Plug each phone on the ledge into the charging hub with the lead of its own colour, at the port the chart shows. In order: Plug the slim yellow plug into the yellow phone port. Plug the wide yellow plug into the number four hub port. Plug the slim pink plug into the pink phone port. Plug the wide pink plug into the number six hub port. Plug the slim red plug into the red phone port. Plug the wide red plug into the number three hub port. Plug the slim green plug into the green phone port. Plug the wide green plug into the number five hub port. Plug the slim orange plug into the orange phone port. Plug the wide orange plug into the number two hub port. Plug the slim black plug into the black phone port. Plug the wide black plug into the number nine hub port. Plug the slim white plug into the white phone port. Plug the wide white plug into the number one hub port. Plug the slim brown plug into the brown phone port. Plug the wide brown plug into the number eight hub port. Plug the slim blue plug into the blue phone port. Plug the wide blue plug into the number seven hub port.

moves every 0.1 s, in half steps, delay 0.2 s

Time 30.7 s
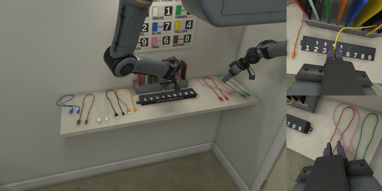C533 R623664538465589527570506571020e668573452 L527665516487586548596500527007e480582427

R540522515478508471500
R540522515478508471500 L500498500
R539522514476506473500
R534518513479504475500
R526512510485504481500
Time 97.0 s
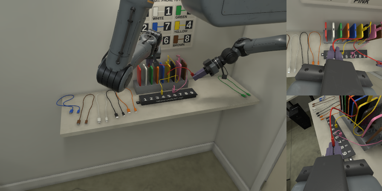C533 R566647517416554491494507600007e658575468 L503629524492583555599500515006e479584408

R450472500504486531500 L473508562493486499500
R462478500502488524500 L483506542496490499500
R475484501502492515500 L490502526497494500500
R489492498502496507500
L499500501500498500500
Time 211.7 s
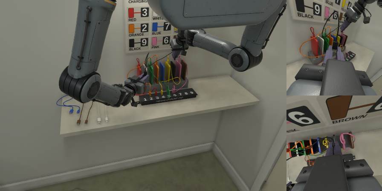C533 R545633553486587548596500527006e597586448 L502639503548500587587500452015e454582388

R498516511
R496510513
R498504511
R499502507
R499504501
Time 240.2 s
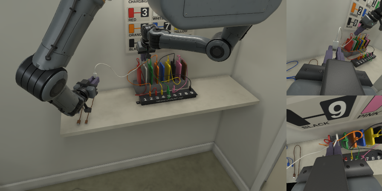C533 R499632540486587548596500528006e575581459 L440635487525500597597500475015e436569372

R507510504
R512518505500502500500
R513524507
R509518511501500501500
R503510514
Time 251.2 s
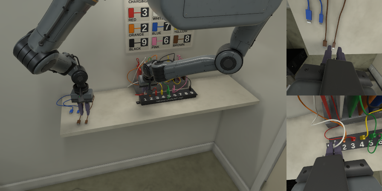C533 R501665509486586548596501527007e579585442 L427672464500600500600500505020e422565399

R496524510 L500540470501498499500
R498516511 L502538477
R498506511 L501532490
R499502510e501496514 L499524499
R499504504e505498515 L500518500501500501480
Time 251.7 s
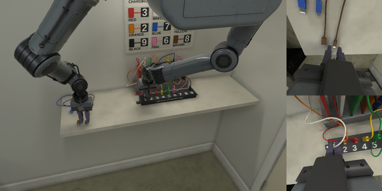C533 R501671511487587548596499527007e575584444 L427682458501600500600500506020e424567397

R500506500 L500510500
R500506500
R500506500
R501508501
R503510500
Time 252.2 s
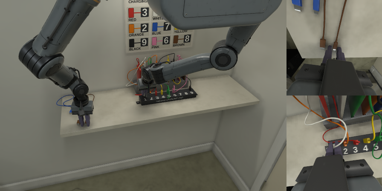C533 R500672512487587548596500527007e576584446 L427685458500600500600500506012e426568398

R504510501e503500508
hold
hold
R504512498
R504516498
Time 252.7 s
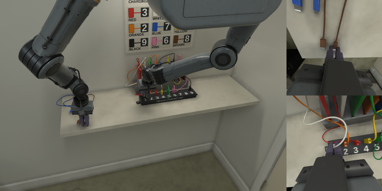C533 R500673512487586548596500527007e576584447 L427685458500600500600500506011e426568398

R504518498
R506516497e499498510
R506514497
R506512497
R504508498
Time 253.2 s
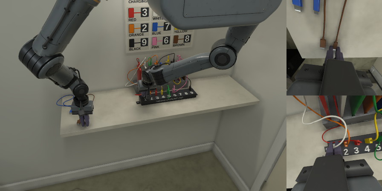C533 R500674512487586549596500527007e576583448 L427685458500600500600500506011e426568398

R503504500e505500510
R503502500
hold
hold
R503502500499500499514
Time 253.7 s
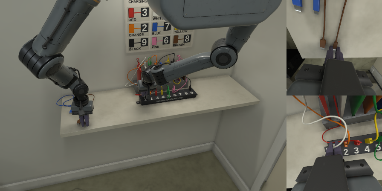C533 R500674512487586549596500527007e577584450 L427685458500600500600500506011e425568398

hold
hold
hold
hold
hold
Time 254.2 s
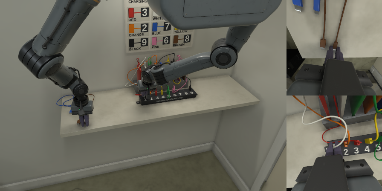C533 R501674512487587548596499527021e577583450 L427685458500600500600500506011e425568398

L500498500
L500484500
L501466501
L506446508508502497500
L518434516518506495500
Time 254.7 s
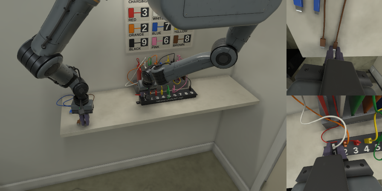C533 R501674512487587548596499527021e577583450 L428681458500600501600500506011e424566396

L525446523525508493500
L531464529532510492500
L534474531535510492500
L534478531535510492500e490480469
L534478531535510492500
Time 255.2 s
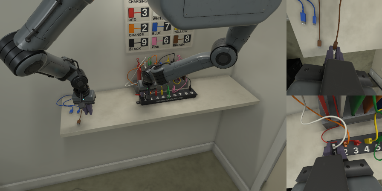C533 R501674512487587548596499527021e577583450 L434668465507597525600494497011e418559385

L534478531535510492500
L534478528534508493500
R500498497 L532478530534508493500
R503486491 L532476530535510492500
R505472486 L531476529535510492500
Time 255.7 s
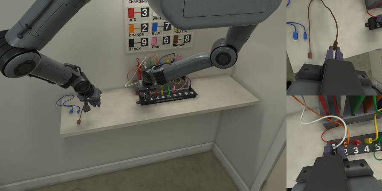C533 R501674512487587548596499527021e577583450 L444662473517583553598489486011e419557378

R506454479503498500500 L532476527535510492500
R506436473504494501500 L534476528534510493500
R507420471506488503500 L535476527534508493500
R507410471507482504500 L535474527534508490500
R502406472509476503500e564502516 L533474526534510490500
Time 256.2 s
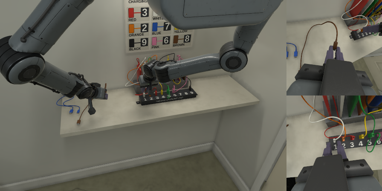C533 R502656505482585550594500534021e588586446 L454654482530558576595489472011e423560375

R493408472509474503500e552498526 L531474526534510493500
R476420475504470501500 L533472526534510493500
R461436477501466499500 L533472526534508493500
R448450479500466497500 L531474523534508493500
R443460482497466497500 L532474521534510493500
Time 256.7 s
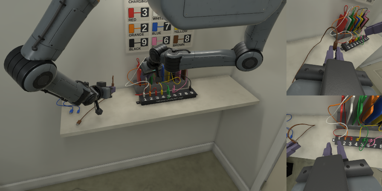C533 R498636498469583547583499556021e599586451 L462648488539532586592492461011e429566377

R441466484496466496500 L531474523532510492500
R440470482496466496500 L529476522529508492500
R439474484496466496500 L523480516524506495500
R440480485494466495500 L516486509517506497500
R446500494494474497500
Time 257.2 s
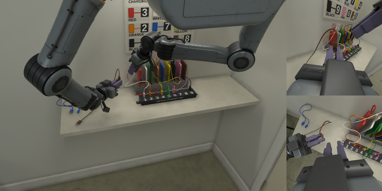C533 R482627493459585532561498580021e589586448 L470641494548504588588499453011e436573383

R453524503497484500500 L501500501
R468532505500492500500
R482528508500498500500 L501500501501500499500
R489524506
R492518503
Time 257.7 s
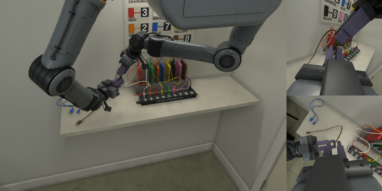C533 R471632494457587524549500587021e578584446 L471640494549500587587500451011e437574385

R494508503
hold
hold
R500502500500500500479
hold
R500500500
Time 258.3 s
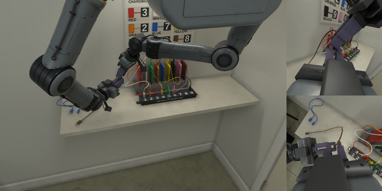C533 R470634494457587524549500587021e577584446 L471640494549500587587500451011e437574385

hold
hold
hold
hold
hold
